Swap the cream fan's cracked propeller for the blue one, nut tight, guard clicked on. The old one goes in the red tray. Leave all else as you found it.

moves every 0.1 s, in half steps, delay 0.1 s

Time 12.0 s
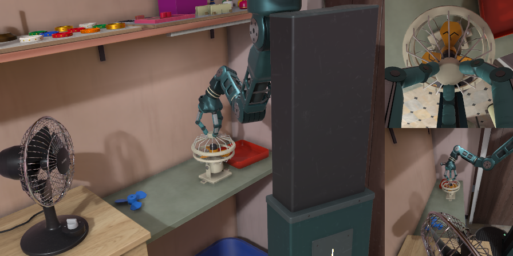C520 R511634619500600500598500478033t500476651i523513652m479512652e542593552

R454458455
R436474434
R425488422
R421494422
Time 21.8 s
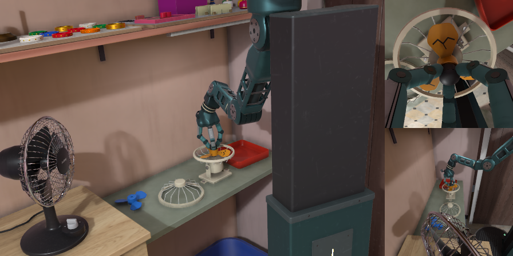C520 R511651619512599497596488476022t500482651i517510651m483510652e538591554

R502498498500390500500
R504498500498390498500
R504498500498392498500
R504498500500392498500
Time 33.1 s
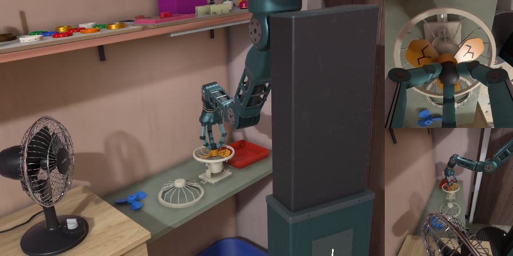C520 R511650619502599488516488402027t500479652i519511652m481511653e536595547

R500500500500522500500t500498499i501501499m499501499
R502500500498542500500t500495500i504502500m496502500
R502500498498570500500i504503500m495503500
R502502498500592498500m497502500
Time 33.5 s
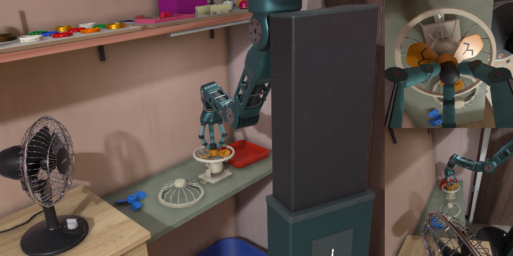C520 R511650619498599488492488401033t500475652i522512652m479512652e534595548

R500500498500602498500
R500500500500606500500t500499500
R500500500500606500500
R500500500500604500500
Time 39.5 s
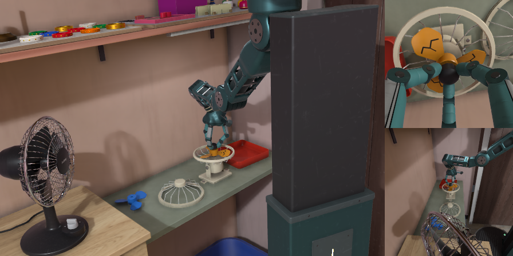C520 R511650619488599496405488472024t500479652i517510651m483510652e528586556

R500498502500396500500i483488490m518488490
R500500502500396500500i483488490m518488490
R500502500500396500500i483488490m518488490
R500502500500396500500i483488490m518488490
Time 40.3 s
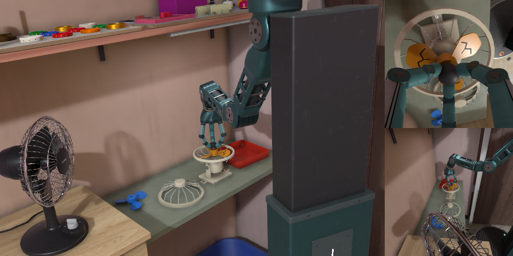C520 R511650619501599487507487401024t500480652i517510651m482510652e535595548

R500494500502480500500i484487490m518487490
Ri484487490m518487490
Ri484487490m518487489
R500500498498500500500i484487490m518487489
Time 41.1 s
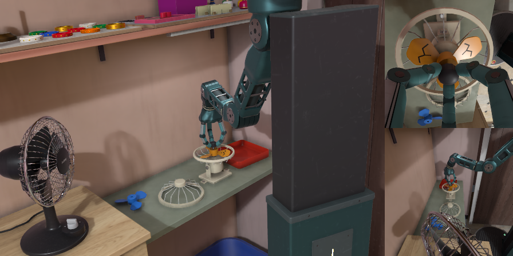C520 R511648619502599488515488402024t500479652i517510651m482510652e536595547

R473484465504528498500i484487490m518487489
R456494439506544499500i484487490m518487489
R443508422510558503500i484487490m518487489
R438518416513566509500i484487490m518487489
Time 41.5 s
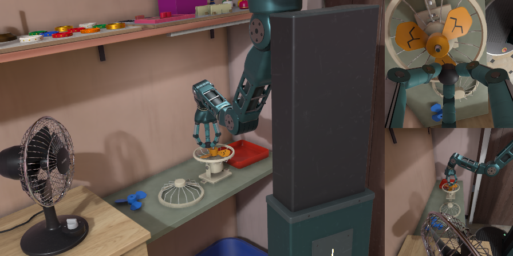C520 R502647608499600493484493401024t500479652i517510651m482510652e532600538

R438526416519574516500i484487490m518487489
R438528416520578524500i484487490m518487489
R440530418519582534500i485486490m518487489
R443530422518582540500i485486490m518487489
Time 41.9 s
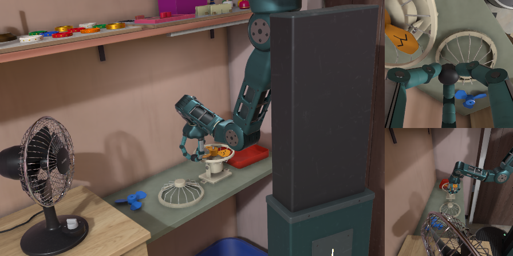C520 R488652589482598513433498426024t500479652i517510651m482510652e532605522

R447530427512582543500i485486490m518486489
R448530431506582547500i485486490m518486489
R450532435497582548500i485486490m518486489
R454530439487582547500i485486490m518486489
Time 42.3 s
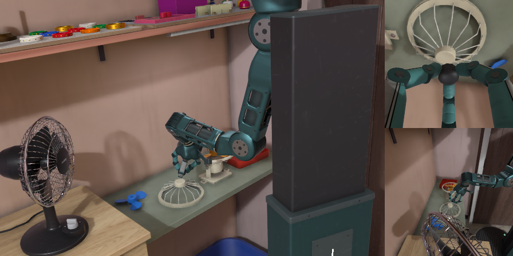C520 R476659574466587535407473477024t500479652i517510651m482510652e535608513

R455530441476582540500i485486490m518486489
R455528445467580533500i485486490m518486489
R456526452459580524500i485486490m518486489
R460526458454582516500i485486490m518486489
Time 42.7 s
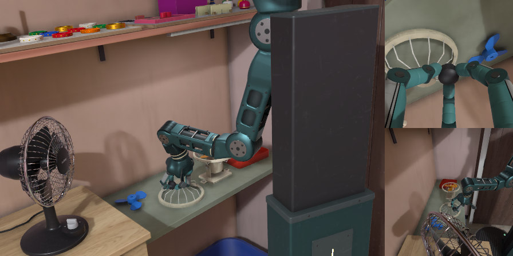C520 R467665562468587538421454540024t500479652i517510651m482510652e529606515

R461526462453582508500i485486490m518486489
R465526466452582501500i485486490m518486489
R467524471456582496500i485486491m518486489
R470526475461586492500i485486491m518486489
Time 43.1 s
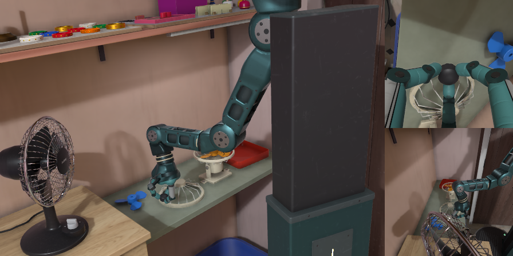C520 R461672553487597521464475590024t500479652i517510651m482510652e518600523

R474530475467588491500i485486490m518486489
R478532480475590492500i485486490m517486489
R485536487486582495500i485486490m517486489
R491538491496568500500i485486490m517486489
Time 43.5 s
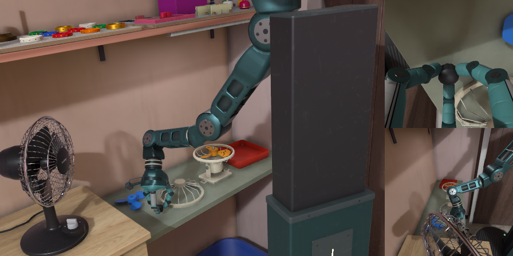C520 R456679548502600506526493596024t500479652i517510651m482510652e511595528

R496534498500540502500i486486490m517486489
R500524500500514502500i486486490m517486489
R500512502i486486490m517486489
Rt500515493i485486490m517486489
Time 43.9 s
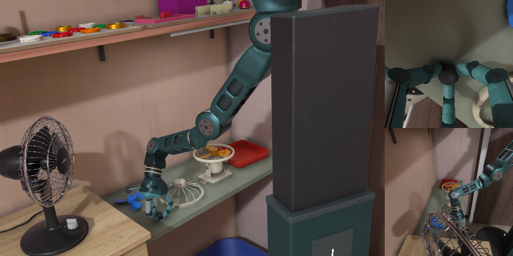C520 R456684547503600505543494590024t500480651i517510651m482510652e511594529

Ri485486490m517486489
Ri486486491m517486489
R498502502500500500500i486486491m517486489
Ri486485491m517486489
Ri486485491m517486489
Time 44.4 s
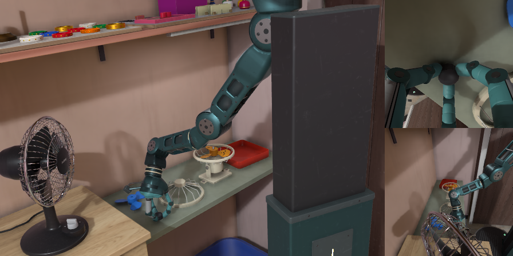C520 R456684547503600504543495590024t500480651i517510651m482510652e511594529

Ri486485491m517486489
R500500500500500500500i486485490m517486489
Ri486485490m517486489
Ri486485491m517486489
Ri486485491m517486489
R500500500500500500500i486485491m517485489
Ri486485491m517485489
Ri486485491m517485489
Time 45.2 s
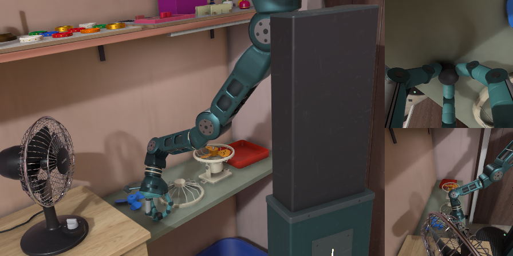C520 R456684547503600504544495590024t500480652i517510651m483510652e511594529

Ri486485491m517485489
Ri486485491m517485489
Rt500509497i492492496m510492495
R500504502502498500500t500501500i499499500m501499500
R500506502504496500500t500499500i501500500m499500500
R500506502t500498500i501501500m499501500
R500506502502498500500t500498500i501501500m499501500
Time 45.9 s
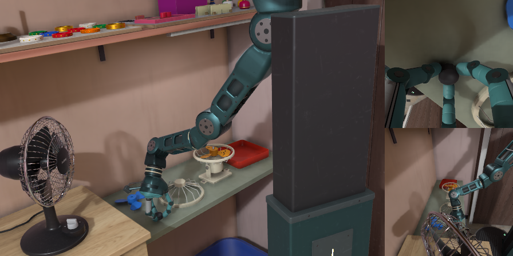C520 R456684547502600505542494591027t500479652i519511652m481511652e511594529

R500504502500498498500t500497500i502501499m498501499
R500500502t500490501i507504500m492504500
R500494500500502500500t500484501i511506500m490506500
R504480500502506502500t500484501i509505501
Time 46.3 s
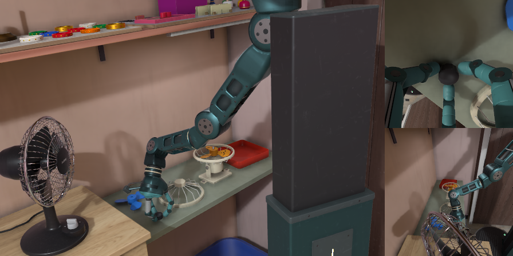C520 R456684547503600505542494591042t500470652i525514652m475515652e511595528

R507458507504512504500t500493500
R520446518505520509500t500501500
R533448531507526513500
R544454542507530515500
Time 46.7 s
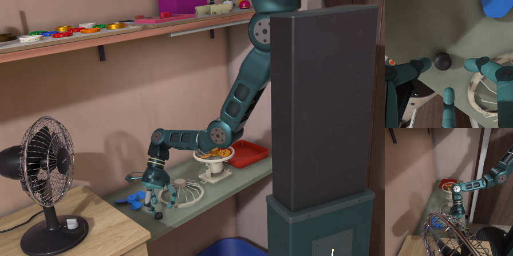C520 R460673551497600509554494584053t500464652i529517652m470517652e523602523

R548458549507532515500
R550462549507532515500
R550466549509532515500
R549468551509534515500
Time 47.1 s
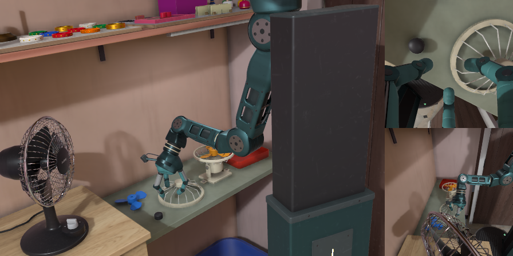C520 R470665562488598516573498568053t500465652i530517652m470517652e536607518

R551470551509532515500
R551472553509532515500
R551472553509532515500
R549472551509532515500
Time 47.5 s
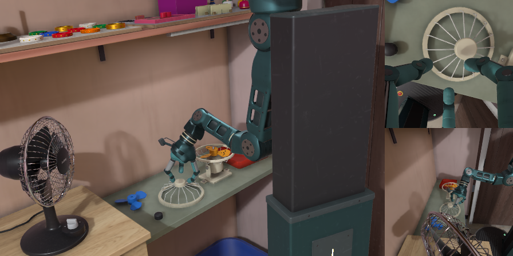C520 R481658574482595525588504548053t500465652i530517652m470517652e544609514

R551474551509532515500
R551474551507532515500
R551474553507532515500
R551476553509532515500
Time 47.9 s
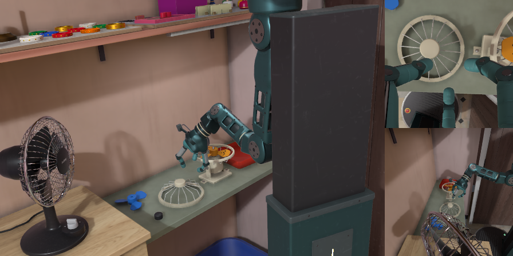C520 R492652586478591535596513526053t500465652i530517652m470517652e549610510

R551476553509532513500
R549476553509532515500
R549476551509532515500
R551476551509532515500
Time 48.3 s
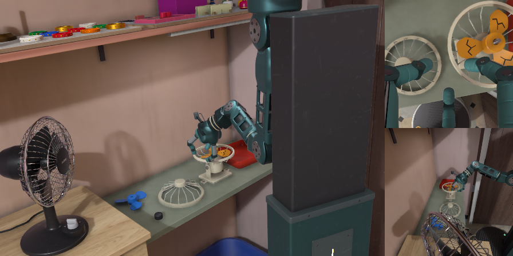C520 R503646598477586545597524503053t500465652i530517652m470517652e551610509

R551476553509532515500
R546480549507528513500
R535484537505522509500
R522488524505516507500
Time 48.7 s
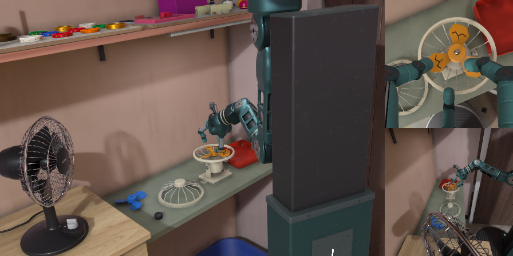C520 R513642608480582554593533485053t500465652i530517652m470517652e551610510

R509494511
R502500500
hold
hold
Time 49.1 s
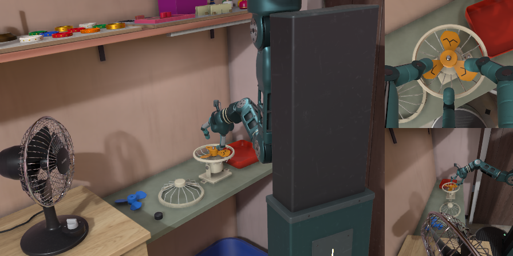C520 R515641609480581556592535482053t500465652i530517652m470517652e552610509

R495510512490502499500
R492520523480504496500
R489530535472506495500
R486538539468508495500
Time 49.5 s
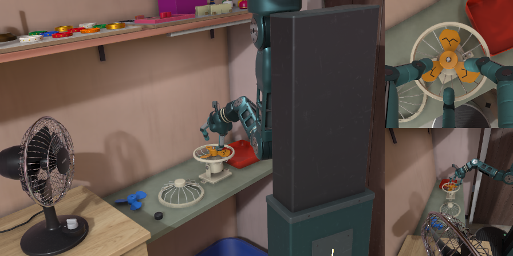C520 R513645614483587546592530476053t500465652i530517652m470517652e550609518

R489542535470508495500
R492542525476506498500
R495534512486502499500
R500526502
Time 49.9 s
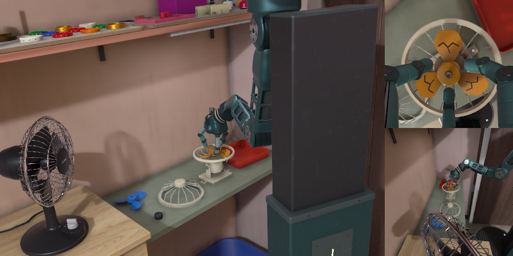C520 R511654619487595530592523467053t500465652i530517652m470517652e547605531

R500514498
R500504498
hold
hold
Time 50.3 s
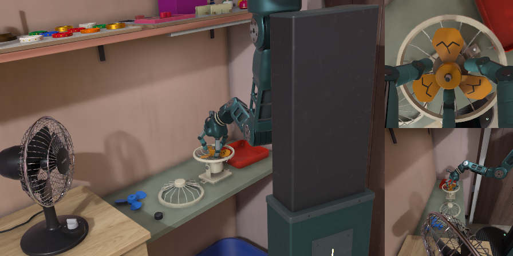C520 R511656619487595530592523467053t500465652i530517652m470517652e547605531

Rt500502500i498499500m502499500
Rt500505500i496498500m504498500
hold
Rt500504500i496498500m504498500
Rt500504500i496498500m504498500
Rt500504500i496498500m504498500
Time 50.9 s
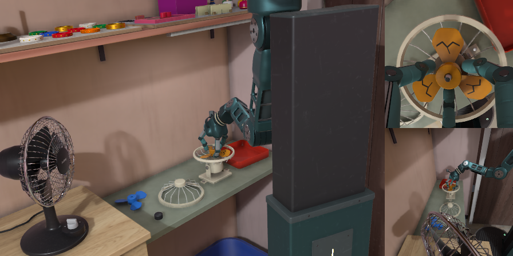C520 R511656619487595530592523467043t500470652i525515652m474515652e547605531

Rt500504500i496498500m504498500
Rt500504500i496498500m504498500
Rt500501500i499500500m501500500
Rt500508497i490494496m510494496
